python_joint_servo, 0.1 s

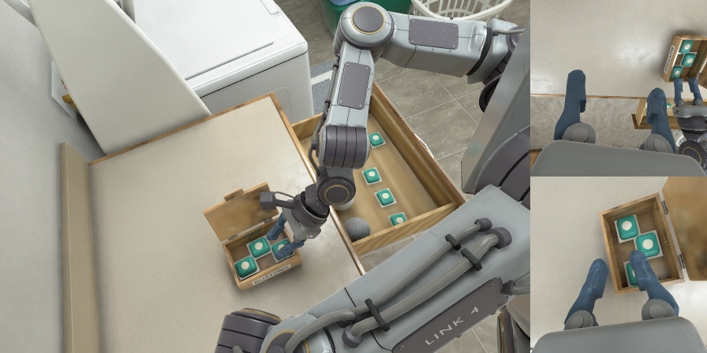R joints 104 3 77 103 53 28 150, 406 95 1010, 56 43 -71, 59 -80 -2, 26. L joints 165 -13 -39 112 -42 -53 -155, 347 307 1158, 10 -3 -99, 41 -91 7, 72. Torso joints 596. Base. Camera 250 331 1675, 28 -48 -83, -95 -24 -18
right.servo_j([1.821, 0.054, 1.339, 1.795, 0.916, 0.492, 2.623])
right.gripper.move(0.026)
left.servo_j([2.884, -0.228, -0.681, 1.958, -0.739, -0.919, -2.702])
left.gripper.move(0.072)
torso.move(0.596)
base.move(0.000, 0.000, 0.000)

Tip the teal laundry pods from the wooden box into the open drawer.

right.servo_j([1.788, -0.023, 1.309, 1.721, 0.847, 0.555, 2.564])
left.servo_j([2.884, -0.227, -0.681, 1.958, -0.739, -0.919, -2.702])
